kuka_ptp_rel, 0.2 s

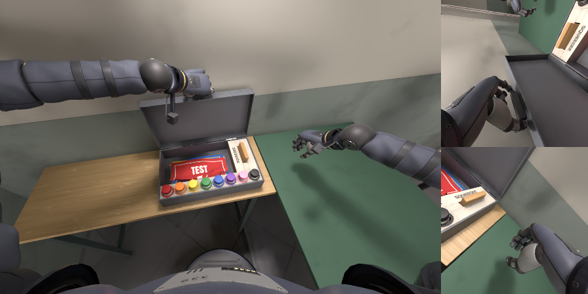R joints 55 73 -73 110 61 -43 23, 512 -319 147, 0 0 -100, 93 36 0, 20, tips 15 29 124, 21 65 125, 4 64 125, -13 65 121, -28 66 109. L joints 104 38 -108 103 54 -34 -5, 645 78 329, 72 15 -68, -20 98 0, 44, tips 15 -6 125, 15 -85 125, 6 -45 63, -10 -42 57, -22 -41 51. Torso joints 811. Base. Head 0 52. Camera 126 -1 676, 62 0 -79, 0 -100 0

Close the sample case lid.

R: GRIP(20.6)
L: PTP_REL {A1 0.77, A2 1.17, A3 0.04, A4 4.27, A5 -1.88, A6 -1.90, A7 3.72}
L: GRIP(29.3)
